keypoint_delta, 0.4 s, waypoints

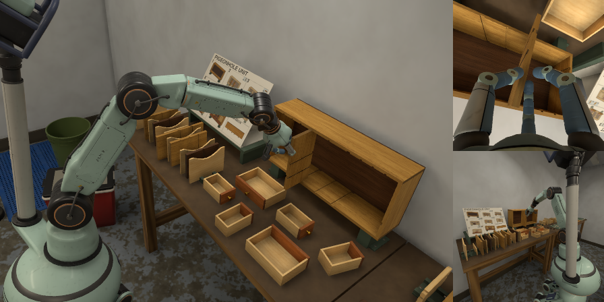R 246 681 1011, 49 79 37, -51 -9 86, 18, tips 0 -18 147, 15 8 147, -14 8 147. Base. Camera 943, 3 57 82, 100 -6 0

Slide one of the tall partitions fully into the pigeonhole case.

R497520493484503513514495491t500508500i493496499m506496499 B500500500
